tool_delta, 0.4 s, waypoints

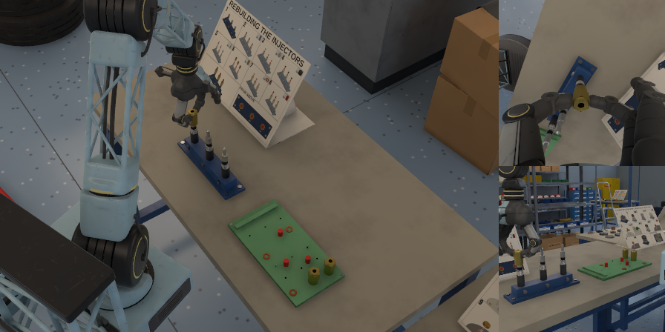R -162 1292 1360, 2 100 2, 45 -2 89, 22, tips 0 -25 158, 30 95 177, 0 20 160, -30 94 176. Camera 1434, 0 74 67, 100 0 0

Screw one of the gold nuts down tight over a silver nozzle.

R499500514500500500485t500506498i500500500m500491496r500500500
